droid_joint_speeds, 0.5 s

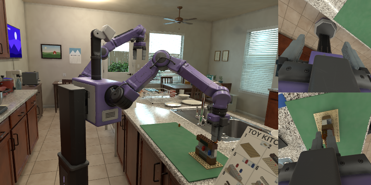R joints 146 21 -58 89 41 -68 61, 338 -652 153, 0 0 -100, -92 39 0, 14. L joints 154 -4 33 38 58 -160 96, 480 94 526, 0 0 -100, 0 -100 0, 94. Torso joints 809. Base. Camera -520 -1046 523, 65 74 -18, 75 -66 3

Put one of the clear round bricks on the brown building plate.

[-0.02, 0.02, 0.02, 0.00, 0.00, 0.04, -0.02, 1.00, 0.00, 0.00, 0.00, -0.01, 0.01, -0.01, 0.01, 0.00, 0.000, 0.000, 0.000, 0.000]
